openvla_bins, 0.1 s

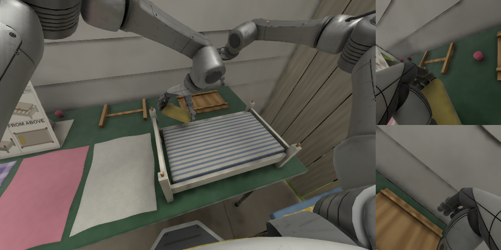R 148 -253 705, 1 69 72, -32 -68 66, 104, tips 9 -10 133, 25 112 135, 7 113 135, -11 113 132. L -41 -53 552, -7 77 63, 87 36 -34, 104, tips 7 25 126, 25 -122 129, 7 -120 131, -11 -121 126. Base. Head -12 46. Camera 507, 0 -69 -72

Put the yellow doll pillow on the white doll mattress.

118 131 129 128 128 128 255 128 128 128 128 128 128 128 128 128 128 128 128 130 132 124 128 136 136 255 128 128 128 128 128 128 128 128 128 128 128 128 128 128 128 128 128
